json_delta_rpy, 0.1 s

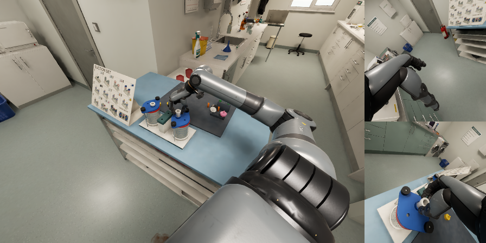R 530 -349 190, 0 0 -100, 71 70 0, 21, tips 17 27 124, 25 63 124, 6 64 124, -14 43 56. L 371 481 404, 0 0 -100, -100 0 0, 96, tips 17 13 122, 29 -106 123, 6 -107 125, -18 -107 121. Base. Head -38 45. Camera 114 -50 628, 56 -44 -71, -62 -79 0

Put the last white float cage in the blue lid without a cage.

{"right": {"position": {"x": -0.5, "y": -0.8, "z": -3.0}, "grip": 0.06}}
